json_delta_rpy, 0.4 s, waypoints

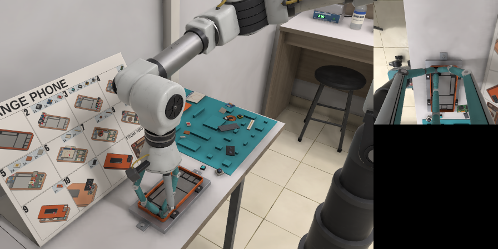R 365 269 34, 0 1 -100, 84 -54 0, 9, tips 0 -10 198, 9 6 198, -10 7 198. Base. Camera 50 680 626, 43 -70 -56, -84 -54 3

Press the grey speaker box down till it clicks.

{"arm": {"position": {"x": 1.3, "y": -0.9, "z": 23.6}, "rotation": {"roll": -0.5, "pitch": 0.1, "yaw": 0.0}, "thumb": {"thumb_x": 0.0, "thumb_y": -3.7, "thumb_z": 2.8}, "index": {"index_x": 0.0, "index_y": -1.7, "index_z": 2.8}, "middle": {"middle_x": 1.0, "middle_y": -2.6, "middle_z": 2.7}}}
